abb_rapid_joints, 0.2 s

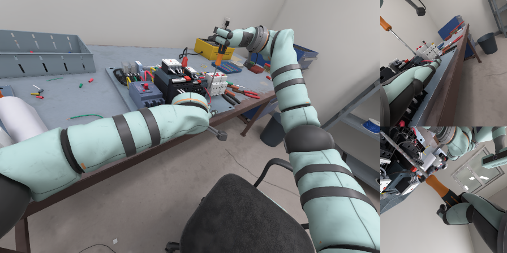R joints 96 69 -13 55 164 -93 -117, 746 -310 263, 84 55 0, -55 84 0, 0, tips 27 56 88, 18 35 55, 5 36 55. L joints 120 5 -67 61 64 -59 72, 622 -301 6, 10 -32 -94, -76 58 -28, 25, tips 47 -87 63, 22 -121 81, 3 -129 86. Torso joints 11. Base. Head -28 15. Camera 348 -46 314, 60 -45 -66, -41 -88 24
T_ROB_R: MoveAbsJ [95.5,68.8,-13.5,55.1,164.0,-92.7,-117.2], vmax, fine, tool0;
T_ROB_R: g_MoveTo 0.0;
T_ROB_R: Set_thumb [26.6,55.6,87.9];
T_ROB_R: Set_index [17.9,34.6,55.5];
T_ROB_R: Set_middle [4.9,35.5,55.5];
T_ROB_L: MoveAbsJ [120.5,5.0,-67.0,60.6,64.4,-59.5,71.9], vmax, fine, tool0;
T_ROB_L: g_MoveTo 25.1;
T_ROB_L: Set_thumb [46.9,-87.0,62.8];
T_ROB_L: Set_index [22.2,-120.6,81.2];
T_ROB_L: Set_middle [3.2,-128.8,86.1];
Set_torso [11.0];
Set_base [0.0,0.0,0.0];
Set_head [-28.1,15.0];

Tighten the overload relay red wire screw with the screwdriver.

T_ROB_R: MoveAbsJ [95.6,68.7,-13.5,55.0,164.0,-92.9,-117.1], vmax, fine, tool0;
T_ROB_R: Set_thumb [28.8,69.4,72.9];
T_ROB_R: Set_index [15.9,37.6,46.5];
T_ROB_R: Set_middle [6.1,38.1,49.4];
T_ROB_L: Set_thumb [47.4,-87.1,62.8];
T_ROB_L: Set_index [22.1,-120.5,80.8];
T_ROB_L: Set_middle [3.2,-128.9,85.9];
Set_base [0.0,0.1,0.0];
Set_head [-28.0,15.1];
